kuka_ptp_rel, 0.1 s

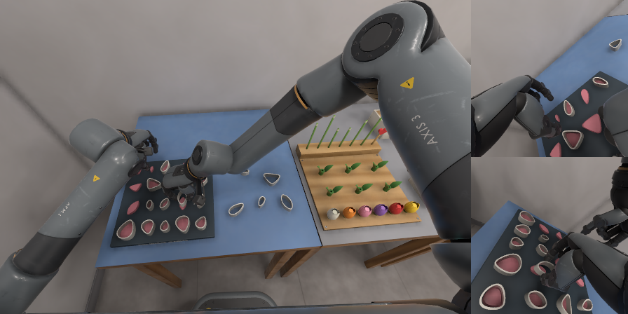R joints 104 23 -128 100 -5 -5 114, 421 150 55, 0 0 -100, 25 97 0, 11, tips 16 26 124, 25 64 125, 6 44 66, -13 42 58. L joints 4 41 -17 127 21 -80 36, 521 248 116, 1 0 -100, -100 1 -1, 31, tips 16 -13 124, 26 -79 125, 6 -44 75, -13 -40 67. Torso joints 670. Base. Head -2 52. Camera 125 -2 618, 61 -2 -79, -3 -100 0

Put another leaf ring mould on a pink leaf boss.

R: PTP_REL {A1 0.41, A2 -0.78, A3 -0.35, A4 -0.07, A5 0.64, A6 -0.54, A7 0.51}
R: GRIP(0.0)
L: PTP_REL {A1 -0.06, A2 0.02, A3 0.08, A4 0.00, A5 0.06, A6 0.06, A7 -0.05}
L: GRIP(31.8)
